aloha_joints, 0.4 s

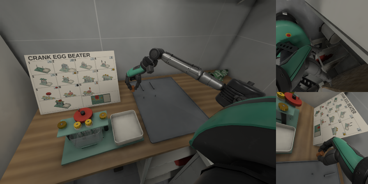R joints 47 66 -37 95 89 -67 -28, 521 -314 974, 0 -1 -100, 70 71 -1, 10, tips 15 34 124, 24 59 126, 6 59 126, -10 43 56, -22 42 51. L joints -23 17 16 81 94 -74 60, 275 231 694, 37 -91 18, -12 15 98, 96, tips 15 12 123, 21 -106 124, 4 -106 125, -13 -107 122, -28 -104 102. Torso joints 287. Base. Head -34 36. Camera 108 -49 1352, 62 -45 -64, -56 -83 5
[-0.405, 0.292, 0.272, 1.416, 1.640, -1.289, 1.051, 1.00, 0.015, 0.012, 0.123, 0.021, -0.106, 0.124, 0.004, -0.106, 0.125, -0.013, -0.107, 0.122, -0.028, -0.104, 0.102, 0.824, 1.144, -0.640, 1.667, 1.548, -1.167, -0.486, 0.10, 0.015, 0.034, 0.124, 0.024, 0.059, 0.126, 0.006, 0.059, 0.126, -0.010, 0.043, 0.056, -0.022, 0.042, 0.051, 0.287, 0.000, 0.000, 0.000, -0.592, 0.630]

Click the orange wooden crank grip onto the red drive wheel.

[-0.405, 0.292, 0.272, 1.416, 1.640, -1.290, 1.051, 1.00, 0.015, 0.012, 0.123, 0.021, -0.106, 0.124, 0.004, -0.106, 0.125, -0.013, -0.107, 0.122, -0.028, -0.104, 0.102, 0.944, 1.011, -0.722, 1.786, 1.476, -1.248, -0.370, 0.00, 0.015, 0.047, 0.120, 0.023, 0.053, 0.123, 0.006, 0.052, 0.122, -0.011, 0.042, 0.056, -0.022, 0.042, 0.051, 0.287, 0.000, 0.000, 0.000, -0.592, 0.629]
